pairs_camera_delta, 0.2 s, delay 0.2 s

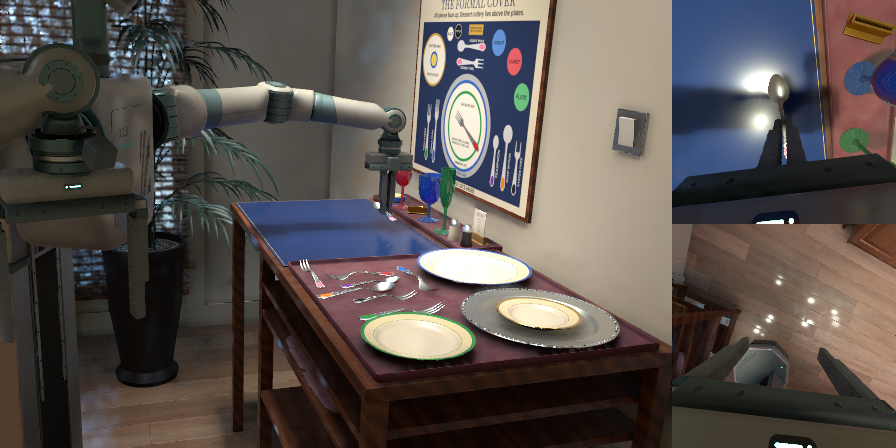R -288 102 776, -4 97 26, -83 11 -55, 128. L 144 -41 2027, -5 97 24, 96 -2 28, 8. Base. Camera 532, 4 -97 -26

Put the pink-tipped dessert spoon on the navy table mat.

R: position x=+0 y=+0 z=+0 rotation rx=+0.1 ry=+0.0 rz=+0.0 | L: position x=+3 y=+24 z=+51 rotation rx=+0.7 ry=-1.6 rz=-0.7 grip=-8 | base forward=+0 left=+0 turn_left=+0.0
